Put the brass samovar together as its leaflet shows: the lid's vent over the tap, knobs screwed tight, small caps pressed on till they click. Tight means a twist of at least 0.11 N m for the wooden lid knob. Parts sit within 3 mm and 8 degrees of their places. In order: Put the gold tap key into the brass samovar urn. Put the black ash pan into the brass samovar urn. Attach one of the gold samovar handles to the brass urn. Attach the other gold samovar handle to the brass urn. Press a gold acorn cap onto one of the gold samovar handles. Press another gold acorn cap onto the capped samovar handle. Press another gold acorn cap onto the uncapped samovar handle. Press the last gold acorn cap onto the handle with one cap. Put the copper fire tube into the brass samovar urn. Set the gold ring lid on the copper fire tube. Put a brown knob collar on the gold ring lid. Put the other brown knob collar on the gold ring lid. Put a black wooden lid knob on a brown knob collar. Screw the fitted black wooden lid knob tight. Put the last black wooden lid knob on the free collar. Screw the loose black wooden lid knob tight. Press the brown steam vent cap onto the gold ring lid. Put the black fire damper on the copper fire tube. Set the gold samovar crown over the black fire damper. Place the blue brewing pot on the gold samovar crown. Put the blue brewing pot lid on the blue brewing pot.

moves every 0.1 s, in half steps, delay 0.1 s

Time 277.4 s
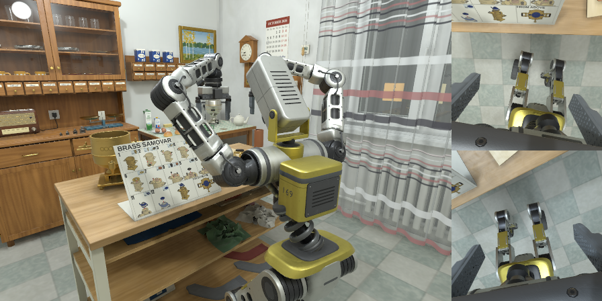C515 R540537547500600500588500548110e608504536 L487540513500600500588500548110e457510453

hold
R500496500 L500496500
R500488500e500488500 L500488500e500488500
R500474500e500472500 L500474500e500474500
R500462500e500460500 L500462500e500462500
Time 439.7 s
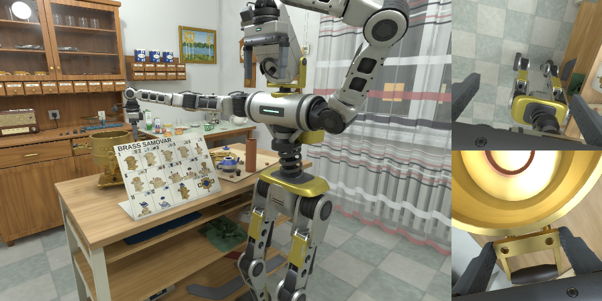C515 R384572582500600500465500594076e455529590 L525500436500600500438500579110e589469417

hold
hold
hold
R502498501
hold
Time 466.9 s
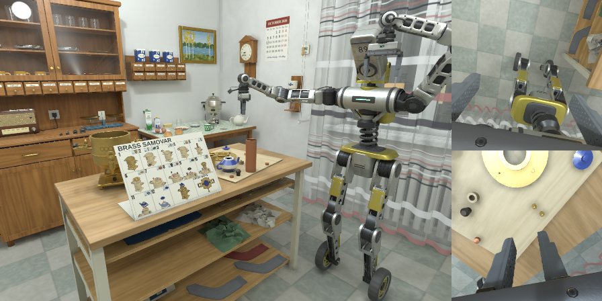C515 R527556680500600500482500598028e590529697 L664499547500600500438500578110e727469527

B490500500
hold
hold
hold
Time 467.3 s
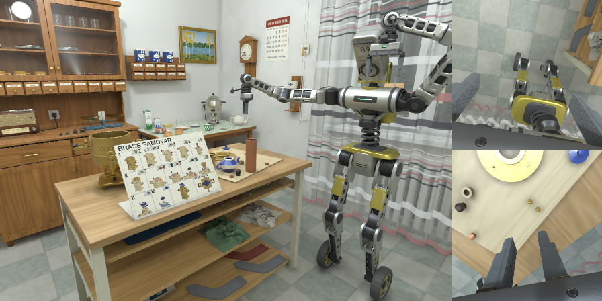C515 R530557683500600500482500598028e594529700 L666500549500600500438500578110e731469530

hold
hold
R502514501
R501532503
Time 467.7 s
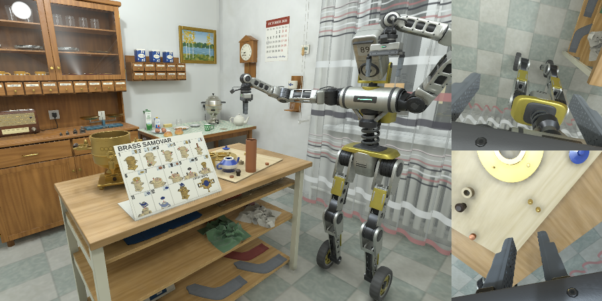C515 R530557682500600500482500598028e594529700 L666500549500600500438500578110e731469530

R500552504
R501566503
R503582503
R504592506
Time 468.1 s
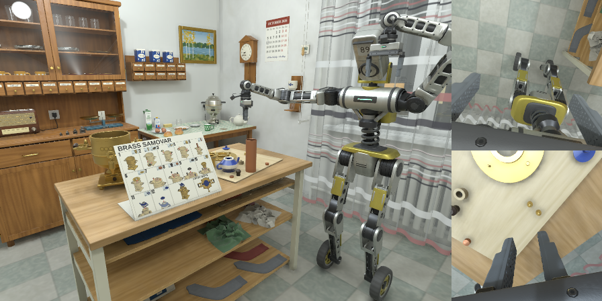C515 R530571683500600501482499598028e597532704 L666500549500600500438500578110e731469530

R503598508
R504598506
R504598506
R504594506
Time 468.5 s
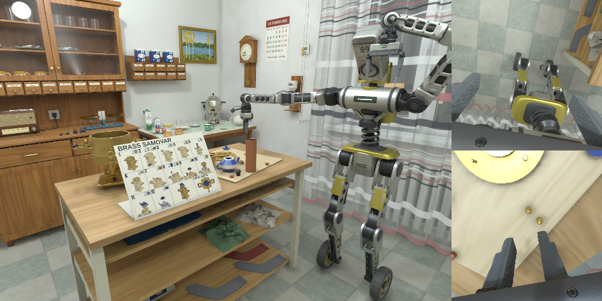C515 R531590684500600501482499598028e599535706 L666500549500600500438500578110e731469530

R502584505
R501572503
R501554503498500499500
R502536501
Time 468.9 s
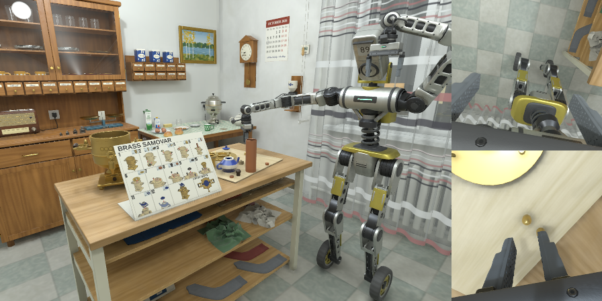C515 R531607685500600500482500598028e599539706 L666500549500600500438500578110e731469530

R499518502
hold
hold
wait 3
R501498498
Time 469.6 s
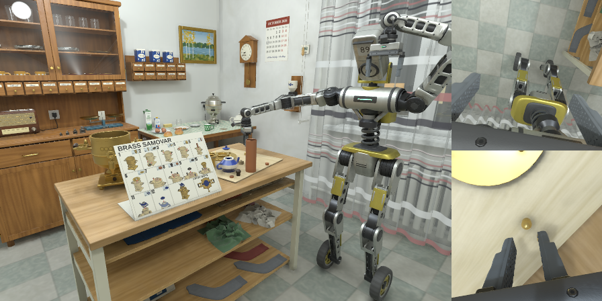C515 R531610686500600500482500598028e599541705 L666500549500600500438500578110e731469530

hold
hold
hold
R498518499
R498538499
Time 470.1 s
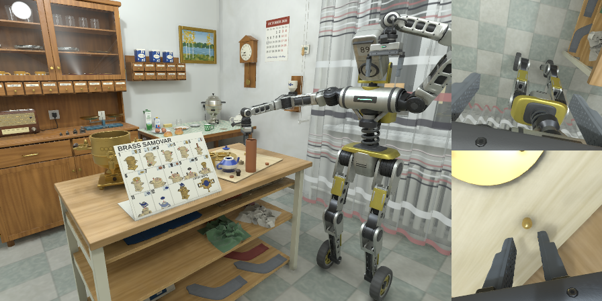C515 R531610685500600500482500598028e599541705 L666500549500600500438500578110e731469530

R500556500
R499560502e494516484
R500554500
R498538499
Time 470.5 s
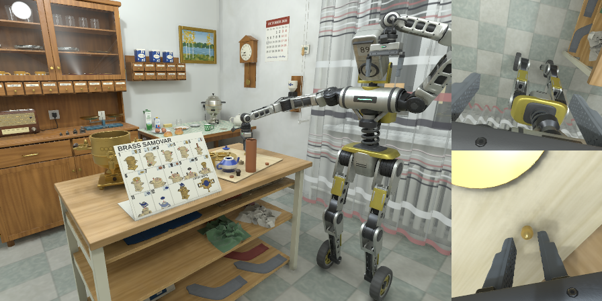C515 R531622686500600500482500598028e598545701 L666500549500600500438500578110e731469530

R500522500
R499508502
R500502500
hold
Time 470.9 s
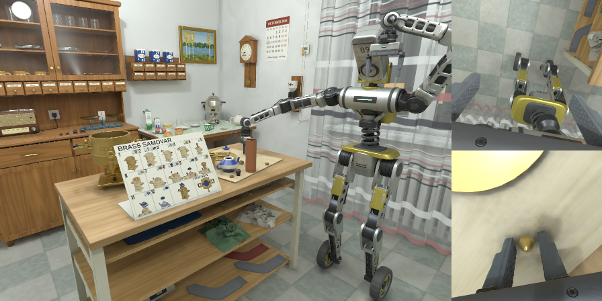C515 R531626686500600500482500598028e597547700 L666500549500600500438500578110e731469530

R500500500500500500472
hold
hold
hold
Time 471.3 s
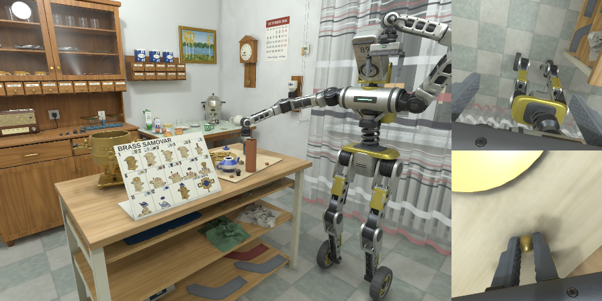C515 R531626686500600500482500598016e597547700 L666500549500600500438500578110e731469530

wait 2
R500484500
R500464500
R501438503
R501424507500506500500
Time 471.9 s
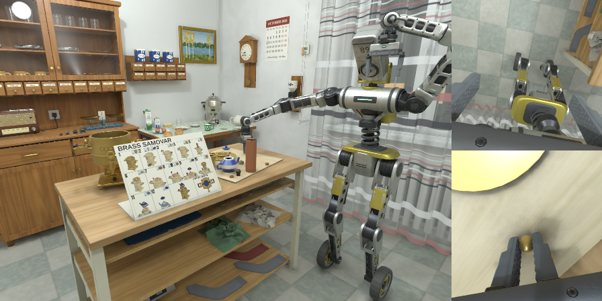C515 R531622685500600500482500598016e598545702 L666500549500600500438500578110e731469530

R500422515500530500500
R501430522500558500500
R503436529500574500500
R503438534500580500500
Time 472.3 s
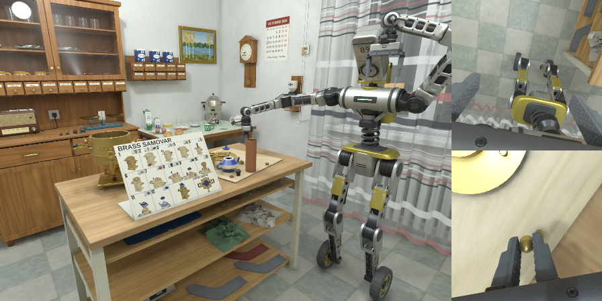C515 R531605689500600500511500599016e601537708 L666500549500600500438500578110e731469530

R501438538500584500500
R501440538500584500500
R502442536499584497500
R502440536498584499500
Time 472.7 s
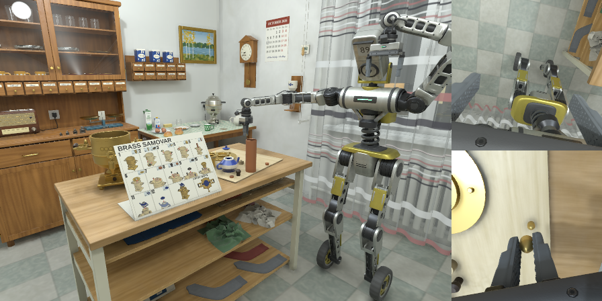C515 R532592697500600500565500576016e603533711 L666500549500600500438500578110e731469530

R502440536500584500500
R501440538500584500500
R501440538500584500500
R502442536501584498500
